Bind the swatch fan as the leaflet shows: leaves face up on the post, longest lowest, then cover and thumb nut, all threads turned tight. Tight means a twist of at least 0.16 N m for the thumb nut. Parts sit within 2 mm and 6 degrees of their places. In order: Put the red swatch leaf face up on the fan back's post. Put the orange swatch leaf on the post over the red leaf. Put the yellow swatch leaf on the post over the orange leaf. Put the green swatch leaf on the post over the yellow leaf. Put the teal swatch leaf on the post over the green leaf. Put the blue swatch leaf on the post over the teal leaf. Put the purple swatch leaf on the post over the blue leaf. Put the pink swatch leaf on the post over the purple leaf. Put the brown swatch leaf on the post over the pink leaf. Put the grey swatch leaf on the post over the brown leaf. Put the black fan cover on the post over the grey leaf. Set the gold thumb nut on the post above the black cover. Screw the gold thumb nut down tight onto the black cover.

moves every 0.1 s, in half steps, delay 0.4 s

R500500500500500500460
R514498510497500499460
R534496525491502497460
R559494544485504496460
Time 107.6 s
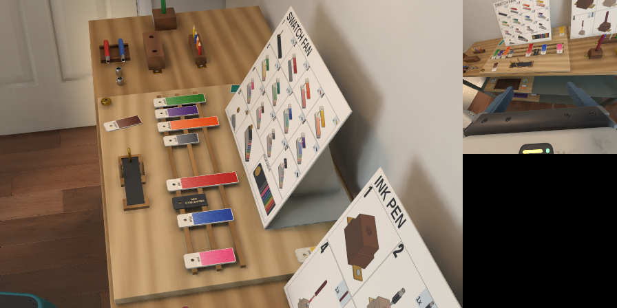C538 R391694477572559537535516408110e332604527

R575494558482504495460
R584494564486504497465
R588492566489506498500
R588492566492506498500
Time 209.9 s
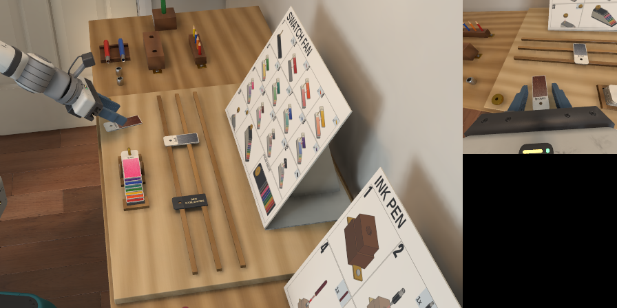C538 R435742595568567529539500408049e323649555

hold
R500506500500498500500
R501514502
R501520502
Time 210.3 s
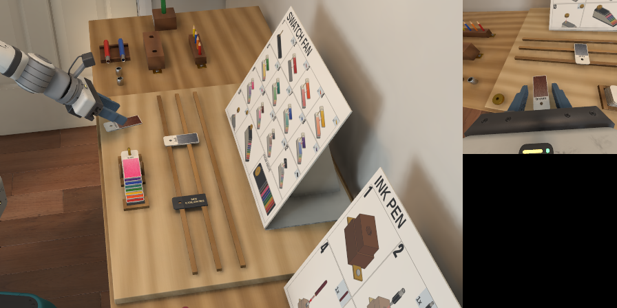C538 R435742595568567529539500408049e323649555

R500520500501500497500
R501514497
R502510499
R500508500
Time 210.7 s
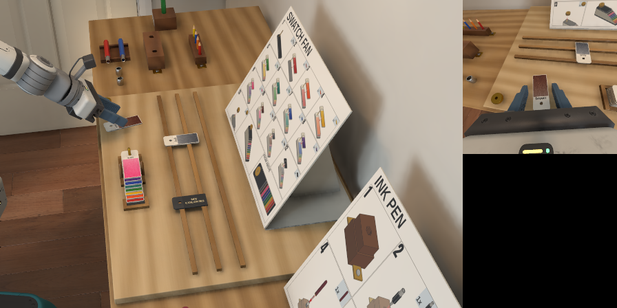C538 R435745595568568529539500408049e325649556

R500506500
hold
hold
hold
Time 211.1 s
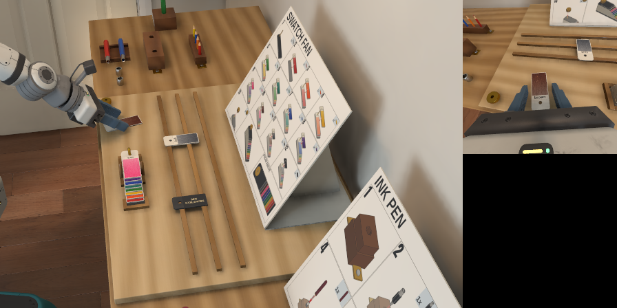C538 R435747595568567529539500408049e327649556

R500502500500502500476
hold
hold
hold
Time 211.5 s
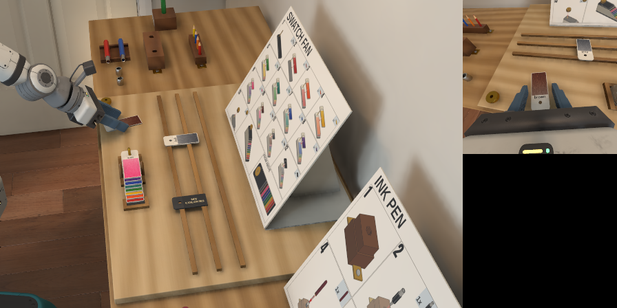C538 R435747595568567529540500408049e327649556

hold
hold
hold
hold
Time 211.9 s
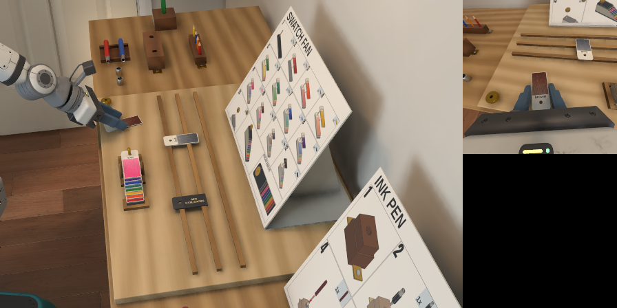C538 R435747595569567529539500408035e327649556

R499498503
R499494503
R499486503501498502500
R499480498501500502500
R500478493500508500500
R504478485500518500500
R509482477502528499500
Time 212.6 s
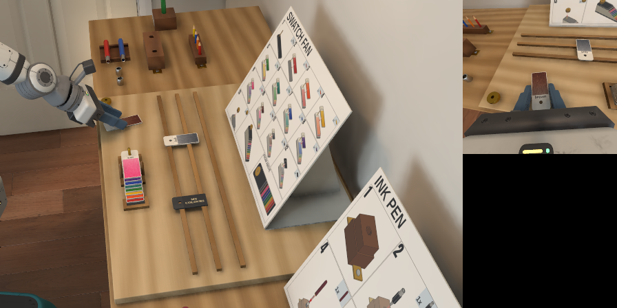C538 R435747596569567529539500408035e326649556

R513488469501536497500e496500498
R512490465501540497500
R517488462501544497500
R514494464501544497500
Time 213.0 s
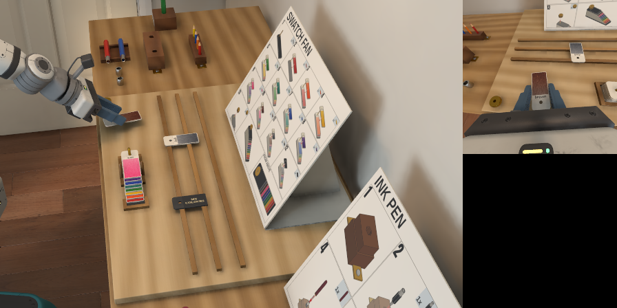C538 R436742593572566521528501404035e322650554

R511490466500540500500
R512486468501540502500
R512486468501540502500
R511484466501540502500
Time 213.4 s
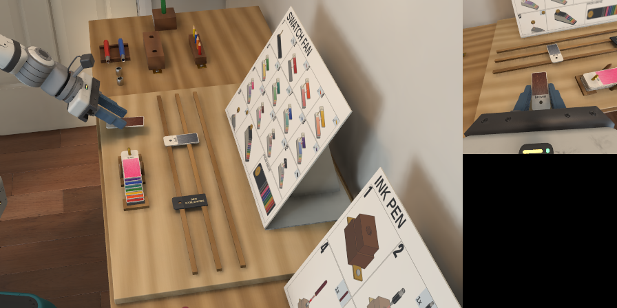C538 R439740586576565503503500400035e323649555

R511482466499540503500
R509482467499540503500
R509482467501540502500
R509482467500540500500
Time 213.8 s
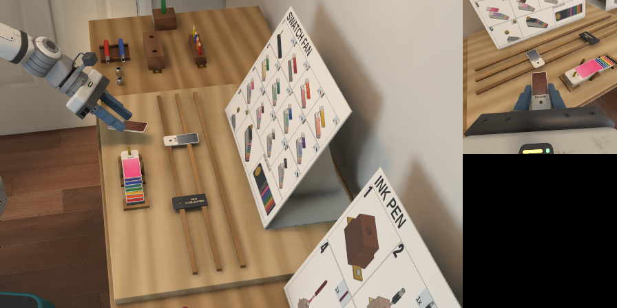C538 R441737579573565481475501403035e326649556

R509484467500540500500
R506488467498540501500
R505488465501540502500
R505490465501540502500
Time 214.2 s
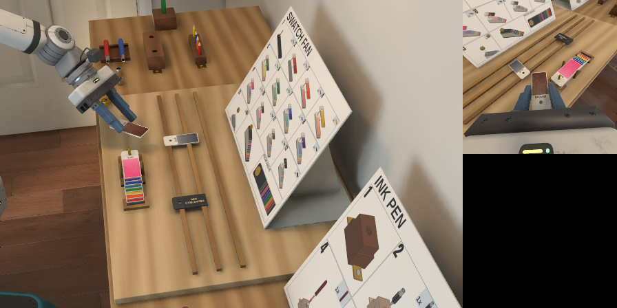C538 R443733571563566459445501417035e333649559

R505494465500540500500
R505498465498540501500
R504500463500540500500
R502504464500540500500
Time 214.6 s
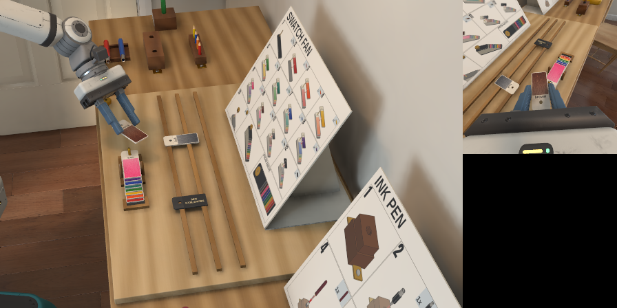C538 R444730565550567445426500433035e338650562

R502506467500540500500
R502508472500536500500
R502510474500528500500
R500512483500518500500
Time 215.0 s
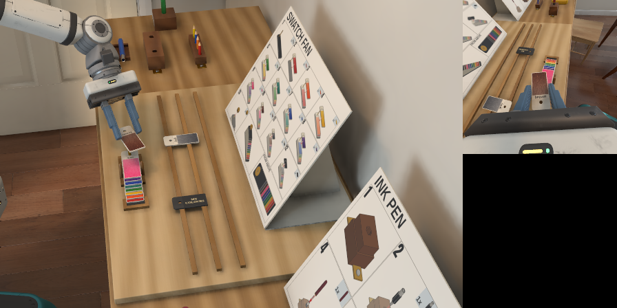C538 R444730557530567432408500460035e349652565

R499512491498510501500
R501512497
R502508499500502500500
R500506500
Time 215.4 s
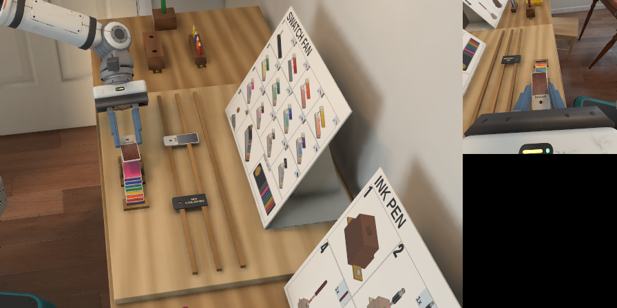C538 R445732552515567427402500480035e356654567

hold
R500502500
hold
hold
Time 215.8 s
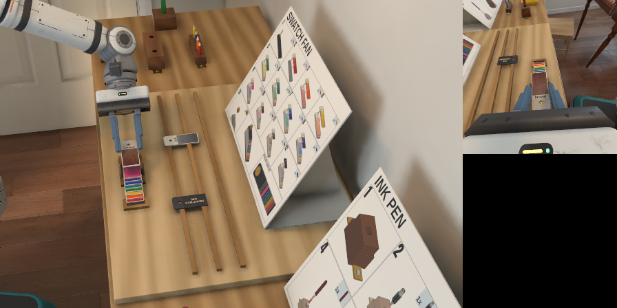C538 R445734551513567427401500483035e358655567

hold
R499500498497500499500
R499502498
R500506500497502499500
R500510500
R500518500
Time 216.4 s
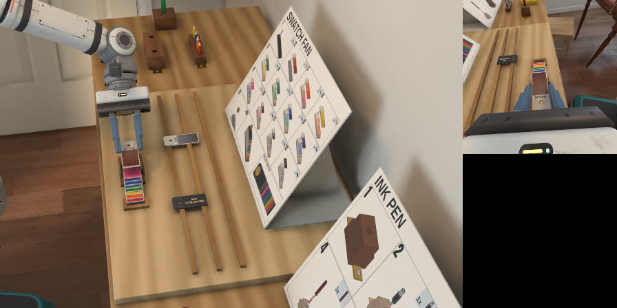C538 R445735551513567427402500483035e358655567

R500524500
R500520500
R500510500500500500510
hold
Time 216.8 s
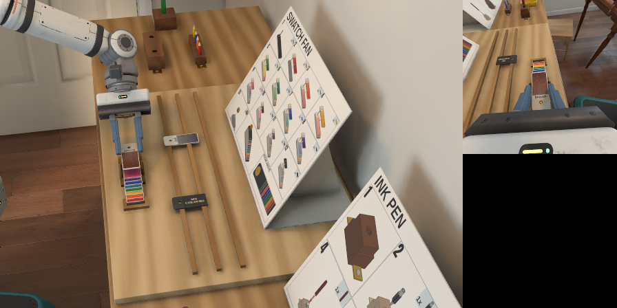C538 R445737551512565425401500484035e360656568

hold
hold
hold
hold
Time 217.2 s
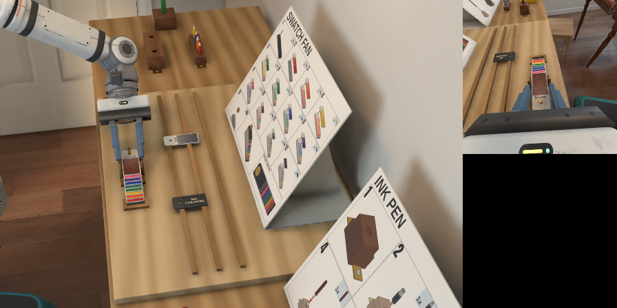C538 R445739551512565425401500484043e361656568

R501478502500496500500
R506458505500490500500
R512460514499478498500
R520480518499466498500
R523492520499460498500
R523496520499460498500
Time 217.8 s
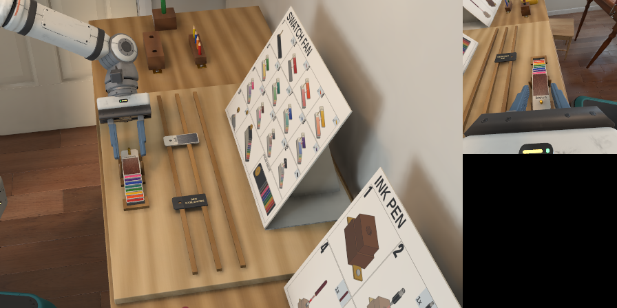C538 R445735552515565426402500480045e358655568

R526500524499458498500
R523500523498458501500
R523498523497458499500
R523500523499460498500
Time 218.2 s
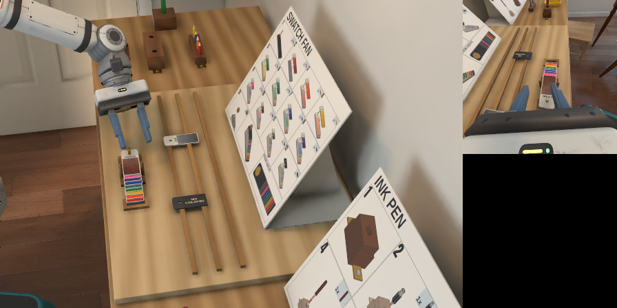C538 R449733555531565431409500459045e354654567

R523500523499460498500
R525498522499460498500
R525498522499458498500
R523500523501458497500
